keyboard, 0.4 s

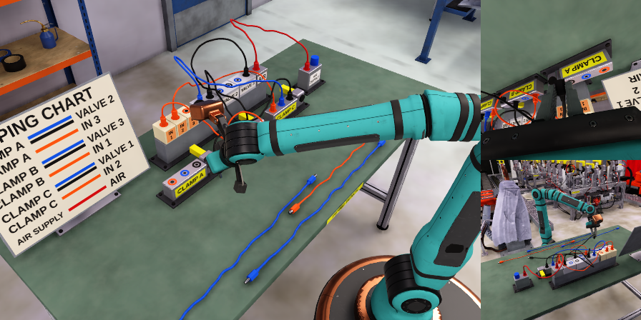R -59 781 831, -30 81 51, -86 0 -52, 17. Base. Camera 908, 0 67 74, 100 0 0

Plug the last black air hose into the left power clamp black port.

> a13 r8 w26 i9 q11 j8 x17
